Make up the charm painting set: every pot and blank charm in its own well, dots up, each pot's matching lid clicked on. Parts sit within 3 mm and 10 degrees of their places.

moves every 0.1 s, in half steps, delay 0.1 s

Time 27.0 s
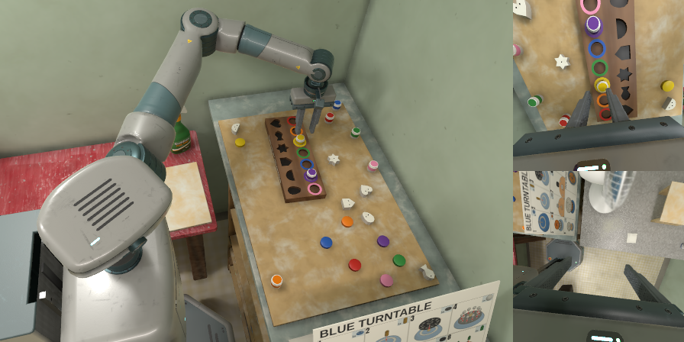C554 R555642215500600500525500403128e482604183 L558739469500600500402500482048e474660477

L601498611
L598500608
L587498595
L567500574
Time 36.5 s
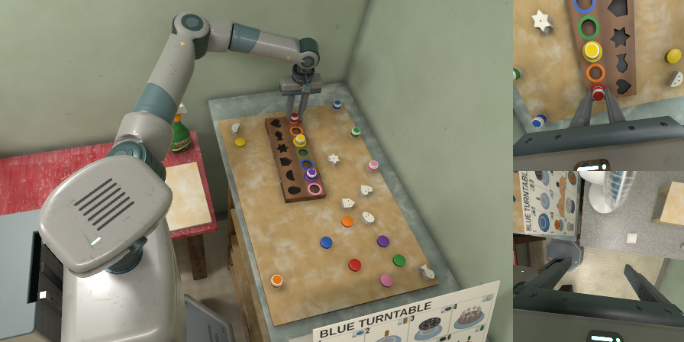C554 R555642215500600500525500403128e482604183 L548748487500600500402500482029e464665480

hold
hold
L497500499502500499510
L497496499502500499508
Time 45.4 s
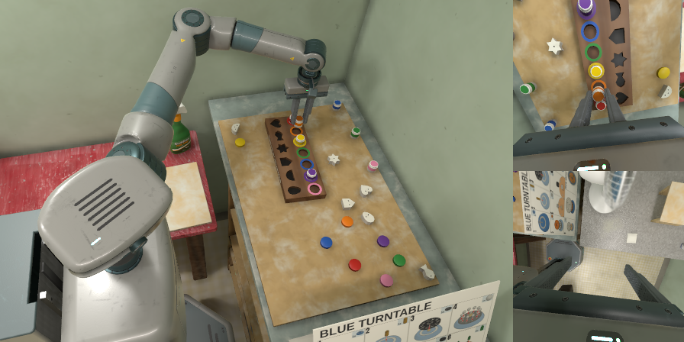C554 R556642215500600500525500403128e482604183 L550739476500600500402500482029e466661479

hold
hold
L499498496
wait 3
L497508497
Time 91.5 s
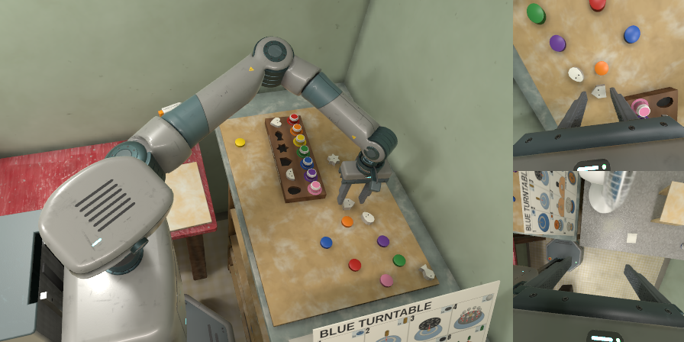C554 R556642214500600500525500403128e482604183 L587750406500600501400500490056e518659450

L498524501
L498522501
hold
L496506501500500500476
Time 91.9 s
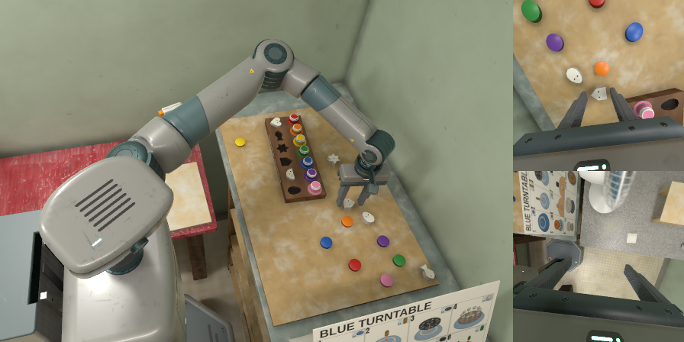C554 R556642214500600500525500403128e482604183 L587753406500600500400500491056e518662450

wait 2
L498500501
hold
L498500501498500501493
L498500501500500500504
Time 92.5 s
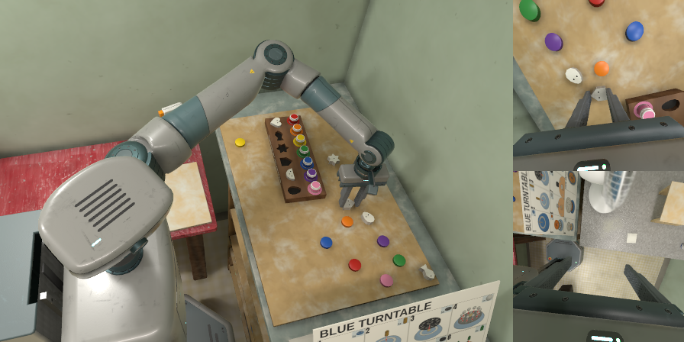C554 R556642214500600500525500403128e482604183 L587753406500600500400500491037e518662450

hold
L498500501500500500500
hold
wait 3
L492488507
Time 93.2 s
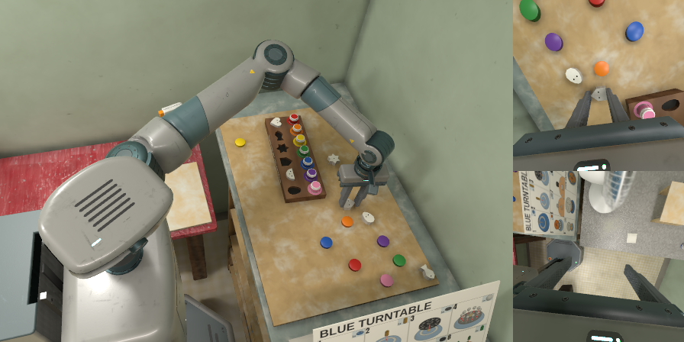C554 R556642214500600500525500403128e482604183 L587753406500600500400500491037e518662450

L478470516
L448436539500496500500e446460540
L416410563e411448562
L382410589500492500500e378454582
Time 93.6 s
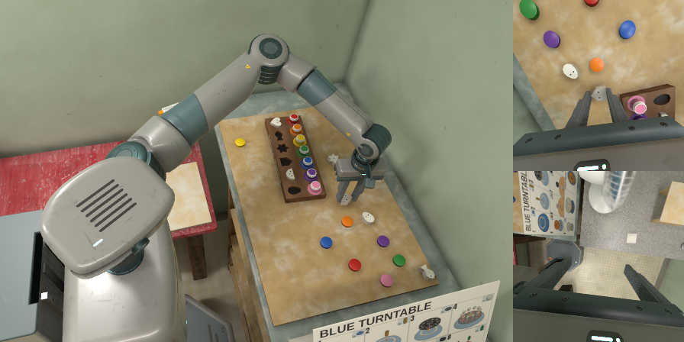C554 R556642214500600500525500403128e482604183 L578743412501600500401501489037e511657456

L360432605498492501500e352476593
L352464612499492503500e346498588
L355484608499492503500
L370496595
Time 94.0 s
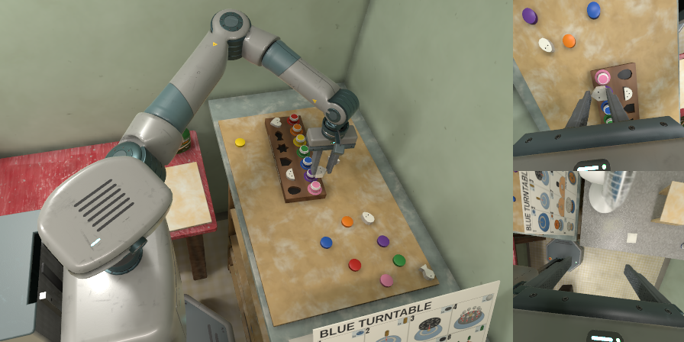C554 R555642215500600500525500403128e482604183 L558737428501600500401501485037e485654471

L388498580501494502500
L415500561
L439500544501496502500
L465504527
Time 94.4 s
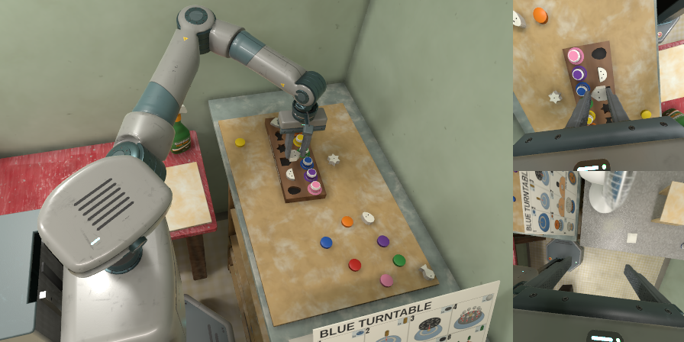C554 R555642215500600500525500403128e482604183 L541737440501600499402501482037e466659478

L482508515
L491514505
L494516502
L497512499
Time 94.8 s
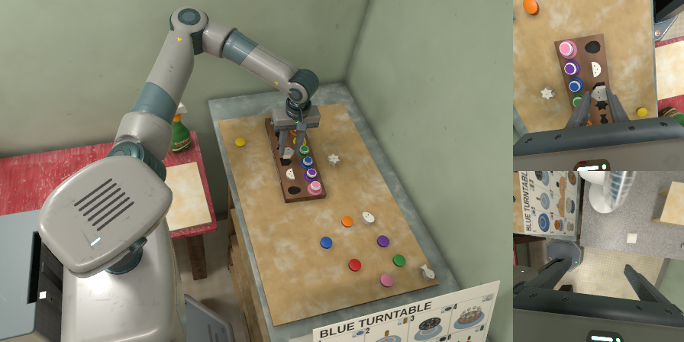C554 R556642215500600500525500403128e482604183 L540739442500600500402500482037e464661479

hold
hold
hold
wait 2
L497510499
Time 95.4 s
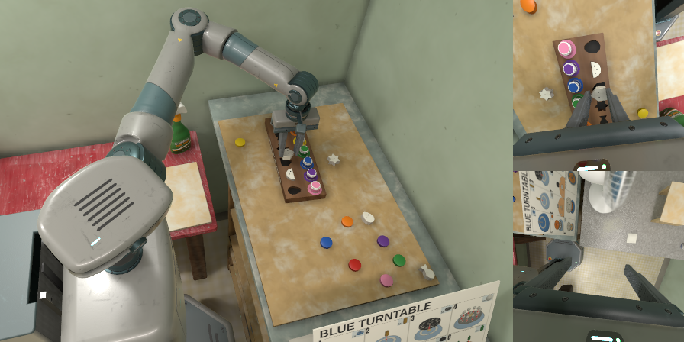C554 R556642215500600500525500403128e482604183 L540740442500600500402500482037e464661479

L497522499500498500500e508498497
L498532501e506506500
L498536501e508506499
L498534501
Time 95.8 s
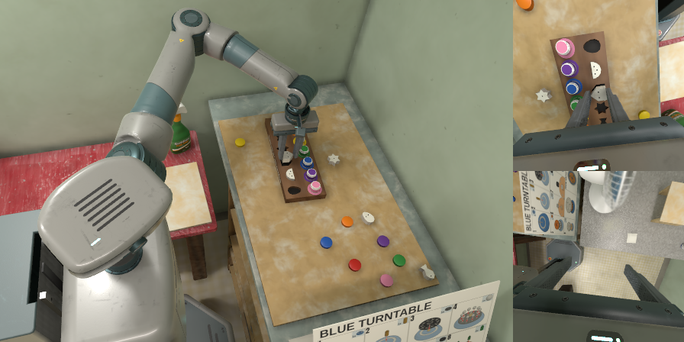C554 R556642215500600500525500403128e482604183 L540745442500600500402500481037e465662479

L498528501
L497520499
L497516499
hold
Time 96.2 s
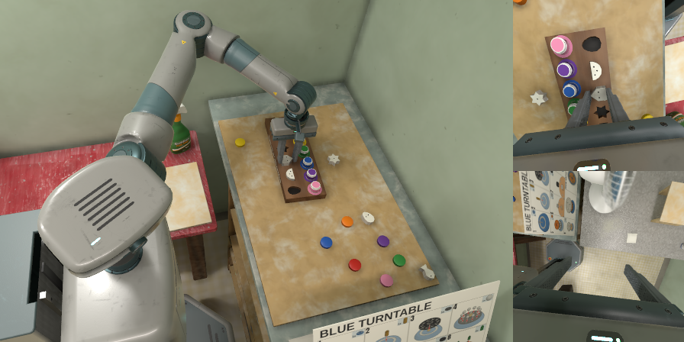C554 R556642215500600500525500403128e482604183 L540749442500600500402500481037e466663479

hold
L498500501
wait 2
L498500501500500500510
L498496501500500500508
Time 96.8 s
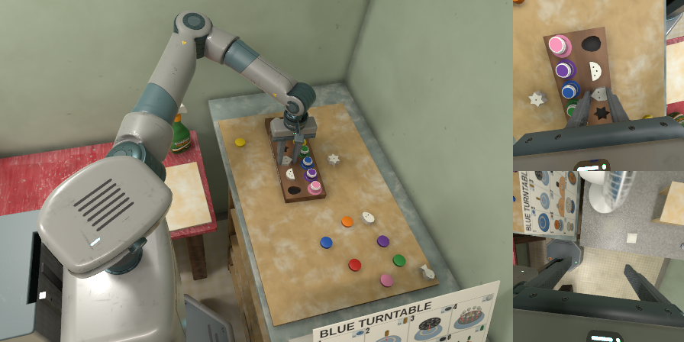C554 R556642215500600500525500403128e482604183 L540750442500600500402500481047e466663479

L498484501
L500466500
L508446499
L522432503500502500500
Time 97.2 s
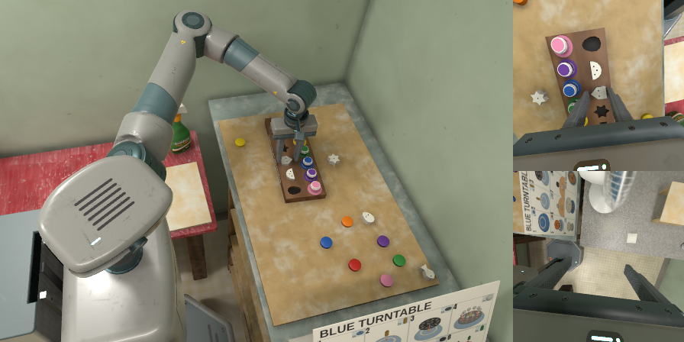C554 R556642215500600500525500403128e482604183 L540745442500600500402500481045e465662479

L556444509500504500500
L594464515500506500510e578470474
L625486521500508500500e607472461
L641494524502508499500e622484454
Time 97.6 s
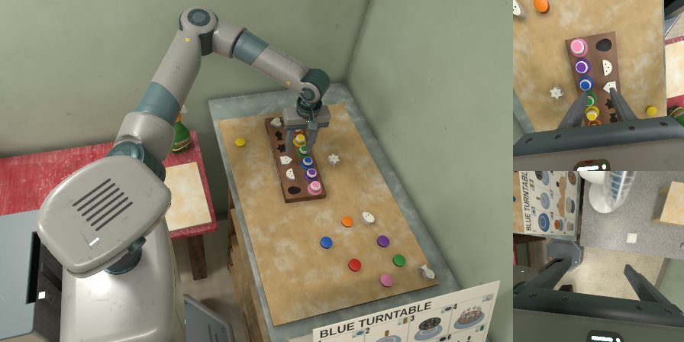C554 R555642215500600500525500403128e482604183 L553738444500600499401499484055e475658476

L637498523502508499500e617494452
L621502520502508499500e605504454
L594514516501506497500e582510462
L568528513501504497500e562518471
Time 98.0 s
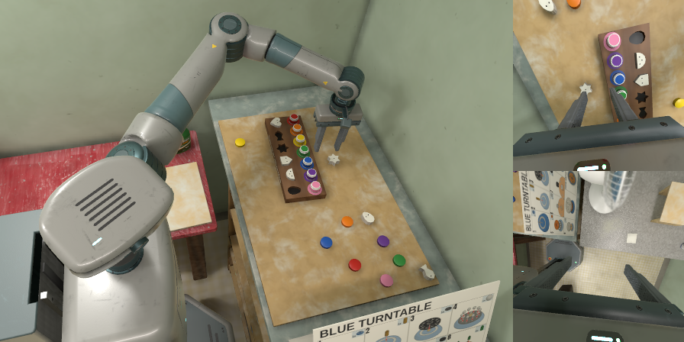C554 R556642215500600500525500403128e482604183 L574739447499600500401499488055e493657468

L541546507e540526482
L521554506501502497500e526524489
L507548502e513520495
L501532502e508514497
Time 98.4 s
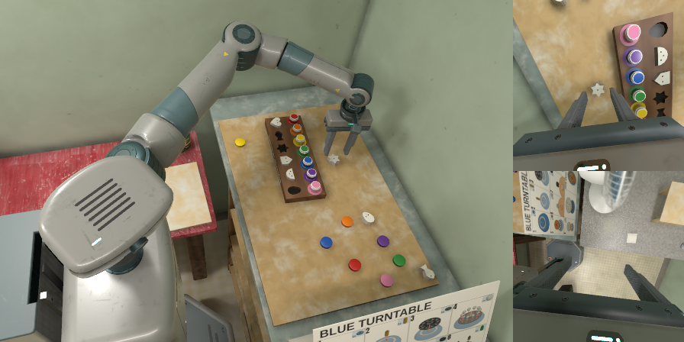C554 R556642215500600500525500403128e482604183 L580748449500600500401500490055e499661466

L498516501e504514501
Le504506499
L497500499
hold
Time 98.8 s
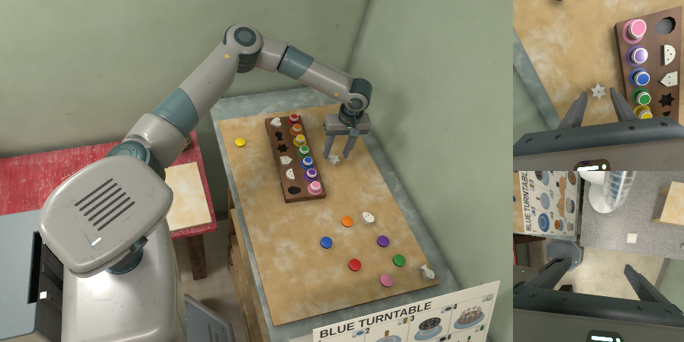C554 R556642215500600500525500403128e482604183 L580749449500600500401500490055e499662466

hold
hold
L498508501
L498520501
L498524501
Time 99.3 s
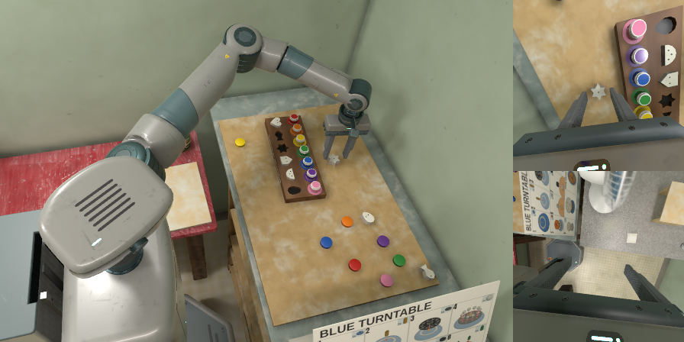C554 R556642215500600500525500403128e482604183 L580750448500600500401500490055e499662466

L497522499
L497514499
L497506499500500500475
hold
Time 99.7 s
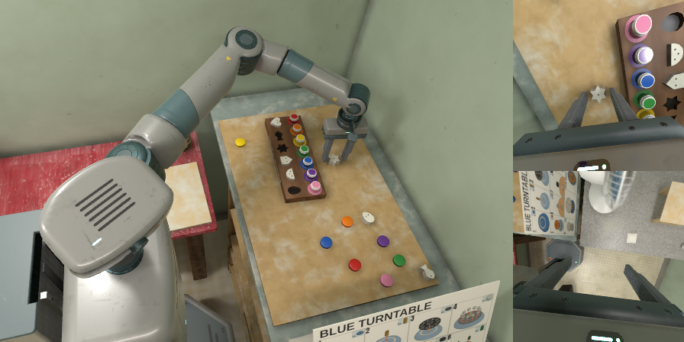C554 R556642215500600500525500403128e482604183 L580754448500600500401500490047e499664466

hold
hold
hold
L498498501500500500493
L498498501500500500504
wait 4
L496486499499494498500
L490468501499484498500
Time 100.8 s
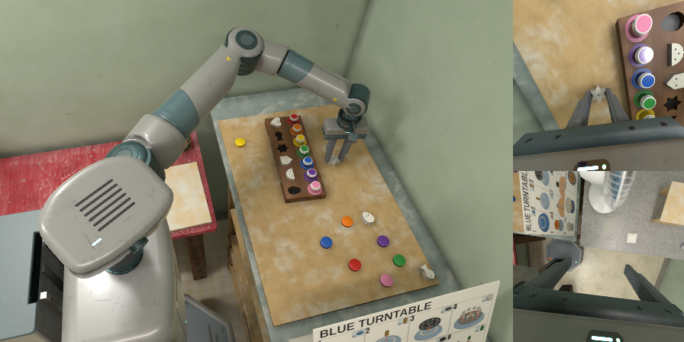C554 R556642215500600500525500403128e482604183 L580754449500600500401500490036e499664466

L476436504500460500500
L462412507500436500500
L448414507500410500500
L437434509500394500500e446462521
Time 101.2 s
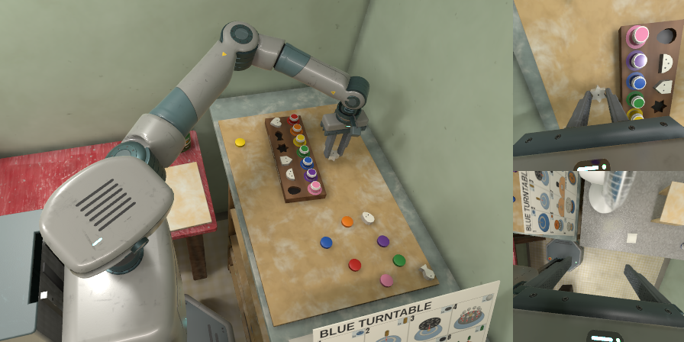C554 R556642215500600500525500403128e482604183 L576743449500600500406500466036e493658468

L432464511501384502500e444474521
L432482511499380503500e444482521
L432494511498378501500e444490521
L432498511500378500500e442496522
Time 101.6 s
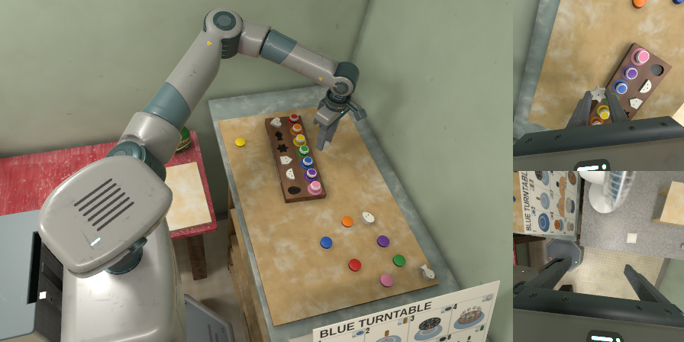C554 R555642215500600500525500403128e482604183 L565737451500600500447500415036e483655472

L429498509500378500500e441496520
L429498509500378500500e440512523
L431498509500378500500e438522523
L432498511500378500500
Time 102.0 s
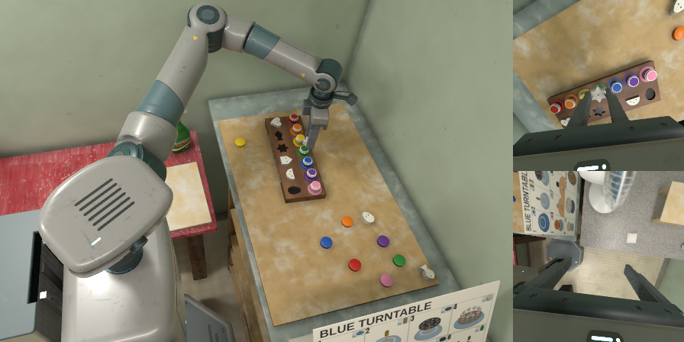C554 R555642215500600500525500403128e482604183 L554737453500600500515500401036e472656476

L434498510501382502500
L438498510501388502500
L444498509501400502500
L451500506500416500500e455506509
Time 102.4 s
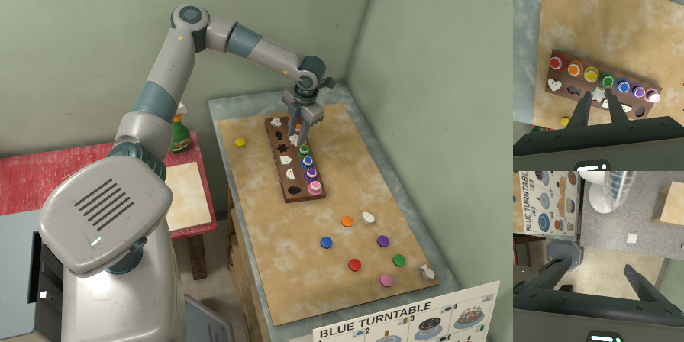C554 R555642215500600500525500403128e482604183 L544737454500600500573500432036e462659479

L463498504500436500500
L473500503500454500500
L484502501500472500500
L490508501
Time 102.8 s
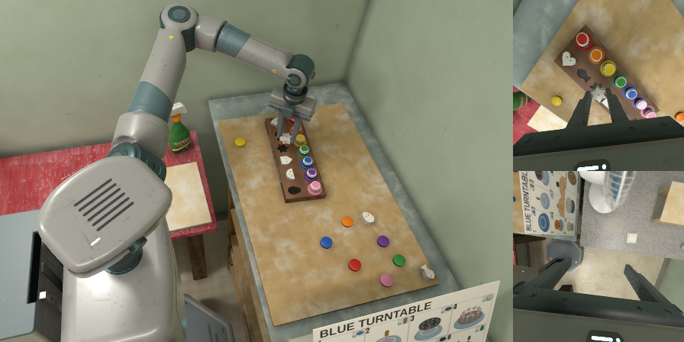C554 R555642215500600500525500403128e482604183 L537737455500600500593500464036e457660480

L496512499500494500500
L497516499
L497512499e507514502
Le503508501
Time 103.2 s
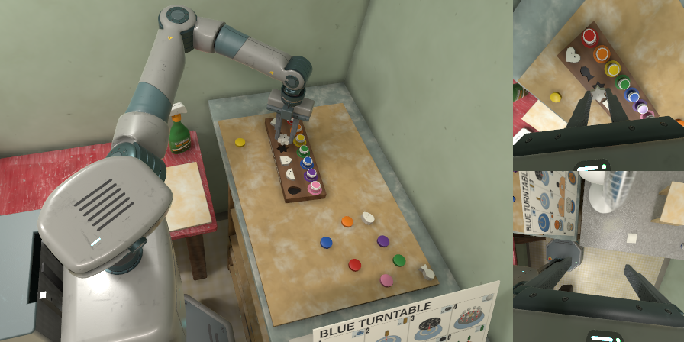C554 R556642215500600500525500403128e482604183 L537740455500600500594500467036e457661480

hold
hold
hold
hold
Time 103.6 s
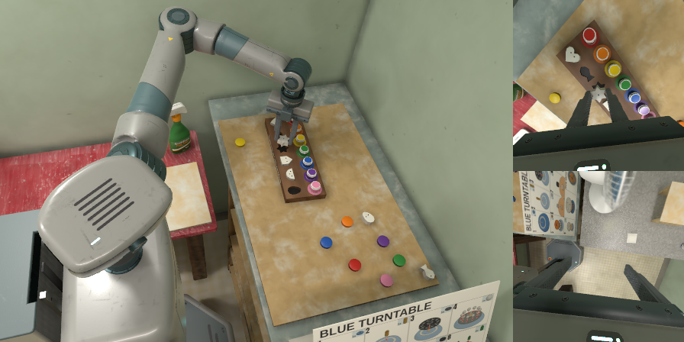C554 R556642215500600500525500403128e482604183 L537740455500600500594500467036e456662481

hold
L500510500
L500520500
L500532500
L499536498
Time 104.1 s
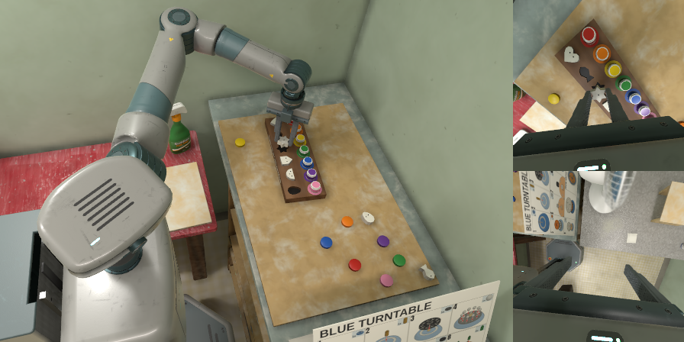C554 R556642215500600500525500403128e482604183 L537744455500600500594500467036e457662481

L497534499
L497528499
L497522499
L498516501
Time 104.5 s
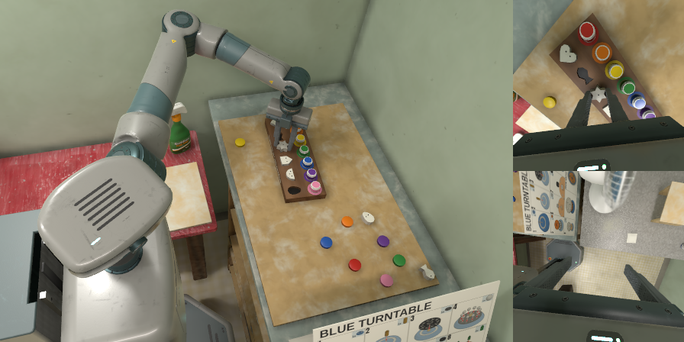C554 R556642215500600500525500403128e482604183 L537749455500600500594500467036e458664481

hold
hold
L497500499
hold
hold
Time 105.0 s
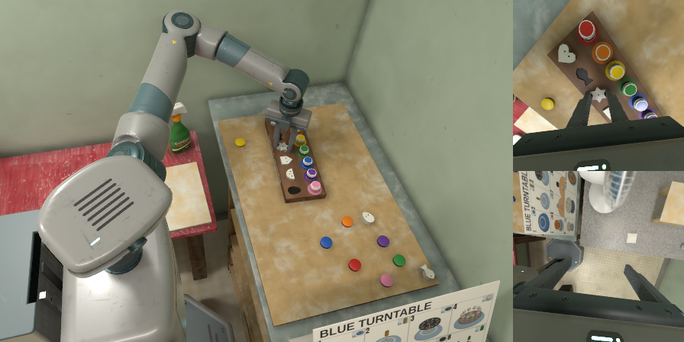C554 R556642215500600500525500403128e482604183 L537750455500600500594500467036e458665481

L497500499500500500510
L497496499500500500508
L497484499
L499468498
L506452492500502500500
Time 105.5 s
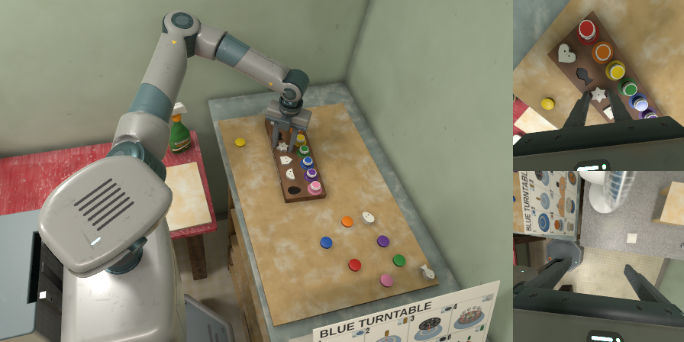C554 R556642215500600500525500403128e482604183 L537749455500600500594500467044e457664481

L515446482
L541458459500504500500
L569478430500506500500e593460475
L598492403500510500500
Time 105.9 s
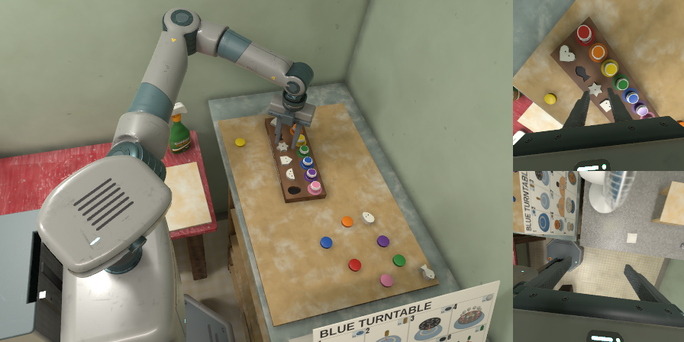C554 R555642215500600500525500403128e482604183 L541741451500600500594500465044e464660479

L617496384500512500513
L626498375500512500500
L631498369500514500500e665476419
L631498369499514498500e659480408
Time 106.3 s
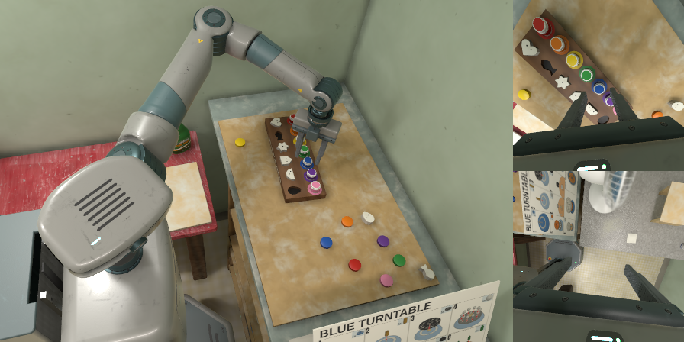C554 R556642215500600500525500403128e482604183 L561741433499600500591501459057e490654469

L629498370499514498500
L624498373499512498500
L619498379499512498500
L606498394499510498500
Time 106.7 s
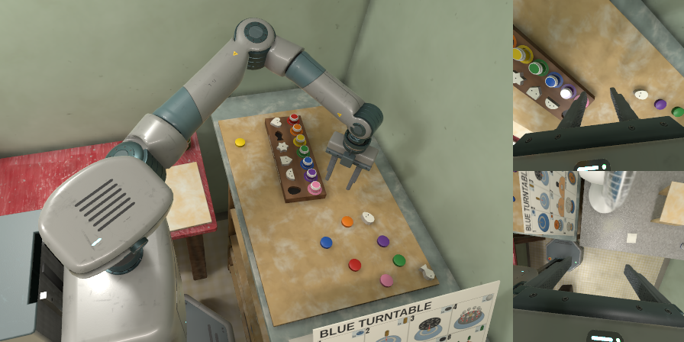C554 R556642215500600500525500403128e482604183 L582741411499600500588501452057e515653452

L590500410499508498500
L567504435499506498500
L546512455
L525528475
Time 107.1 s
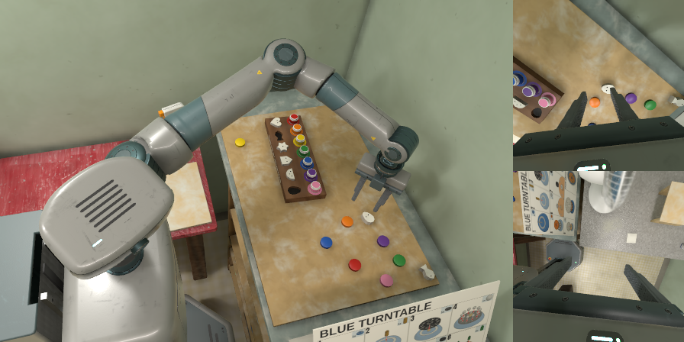C554 R556642214500600500525500403128e482604183 L597741396499600500586501448057e527655439

L513540487499502498500
L503542497
L500532500
L499516503499500498500
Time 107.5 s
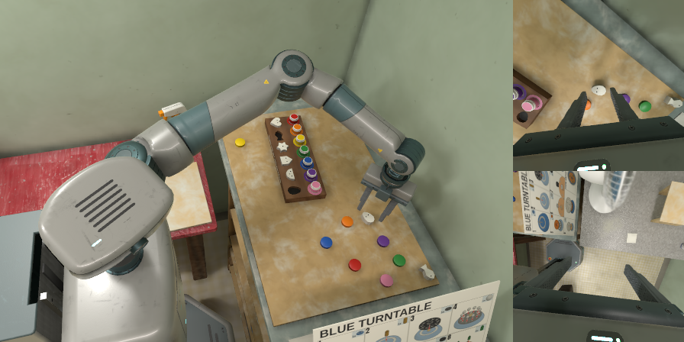C554 R556642214500600500525500403128e482604183 L600747394499600500585501447057e529659437

hold
hold
hold
hold
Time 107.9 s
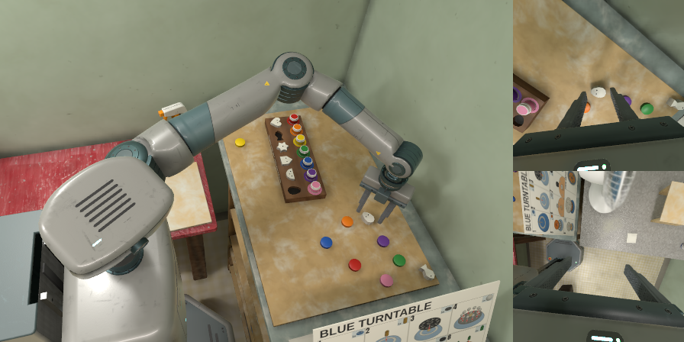C554 R556642214500600500525500403128e482604183 L600749394500600500585500447057e529660437

L498510501
L498520501500498500500
L498524501
L498520501e504506494
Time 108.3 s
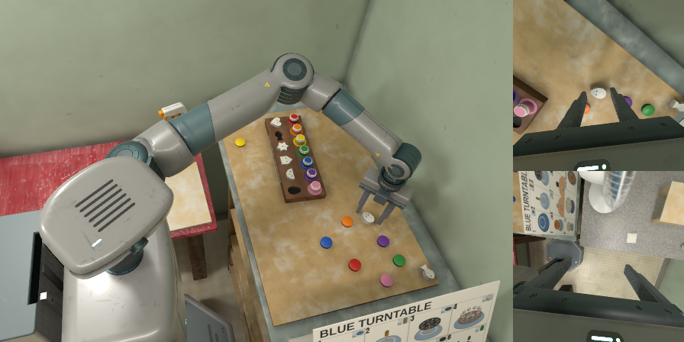C554 R556642214500600500525500403128e482604183 L600752394500600500585500448057e530661437

L498512501
L496506501499500498476
hold
hold
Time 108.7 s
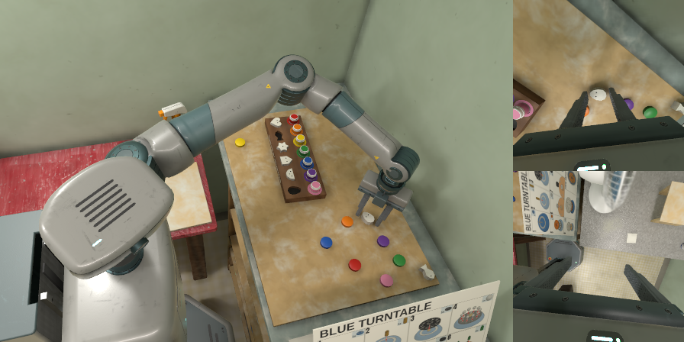C554 R556642214500600500525500403128e482604183 L600754394500600500586500448038e530661437

L499498503500500500500
hold
L498498501500500500493
L498498501500500500504
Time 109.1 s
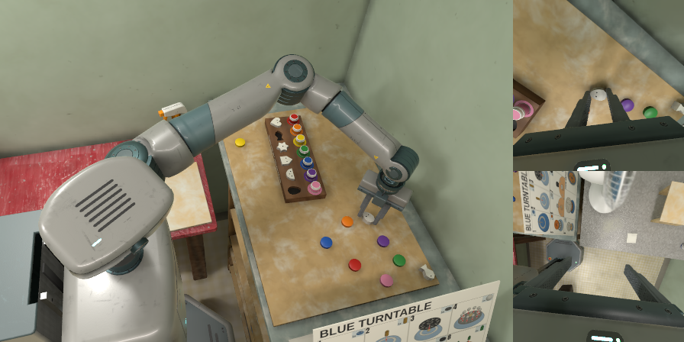C554 R556642214500600500525500403128e482604183 L600754394500600500586500448038e530661437

hold
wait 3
L492486503500506500500
L485468505500514500500
L464436512500534500500
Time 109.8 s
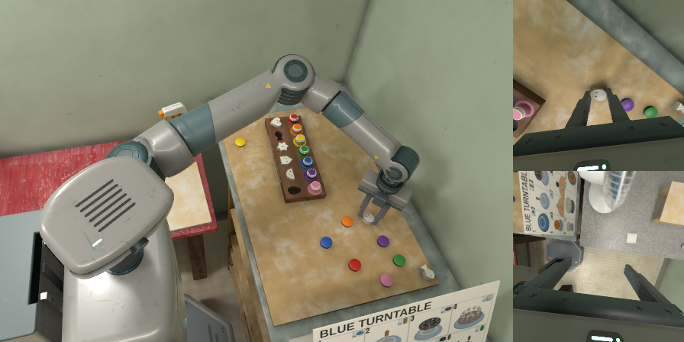C554 R556642214500600500525500403128e482604183 L599752394500600500584500446038e529660437

L444412521500556500500
L423414528500580500500
L410432533500596500500
L400464536499606503500
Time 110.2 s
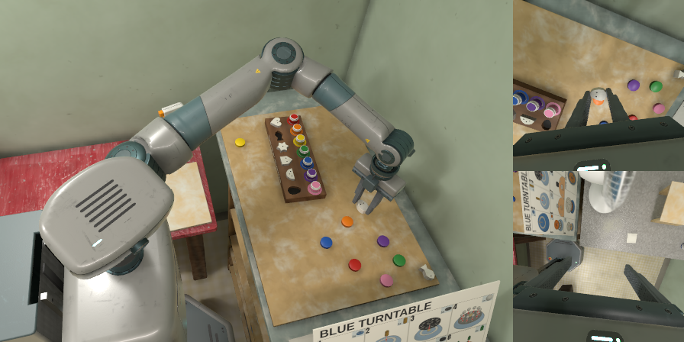C554 R555642214500600500525500403128e482604183 L587738399501600500550500413038e520653446

L398484537499608503500
L399494539499610503500e429506564
L398498537501610502500e428506561
L400498536500610500500e426506557
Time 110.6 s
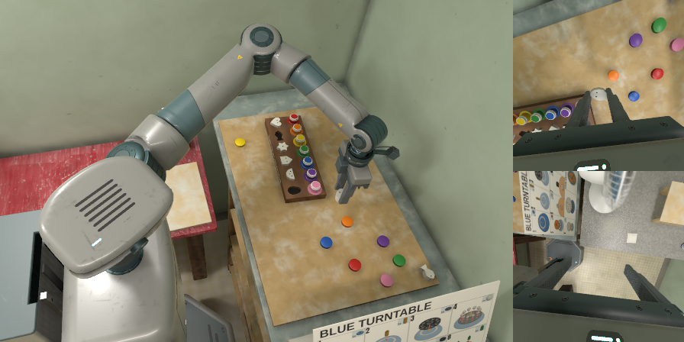C554 R556642215500600500525500403128e482604183 L572737404500600500497500400038e507654458

L398500535500608500500
L402498535499604503500
L406498534501600502500
L419498530501588502500
